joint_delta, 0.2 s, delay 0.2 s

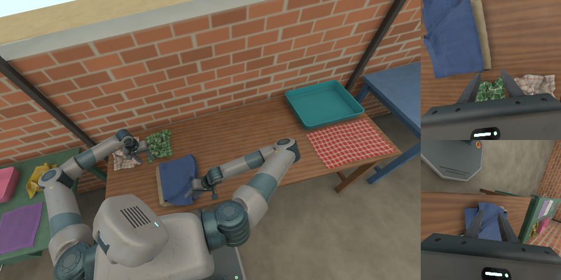R joints 65 54 -106 140 -133 41 -84, 347 -77 124, 4 63 -77, 0 78 63, 42. L joints 79 33 -90 95 -98 81 -117, 629 145 162, 0 -7 -100, -2 100 -7, 60. Torso joints 794. Base. Camera -53 -218 1198, 56 -4 -83, -23 -97 -11

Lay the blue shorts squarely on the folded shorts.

R548565318400661181228500 L500499500498500500499500 B500500500
